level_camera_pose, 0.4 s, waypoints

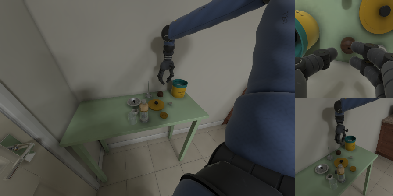R 151 374 760, 1 100 1, -94 1 -34, 22, tips 0 -23 177, 15 22 179, -15 22 179. Base. Camera 1402, 0 59 81, 100 0 0
R538594440501600501406501466022t500500500i500500500m500500500 B500500500

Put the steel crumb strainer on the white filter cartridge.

R499603428500600501406500466023i500501500
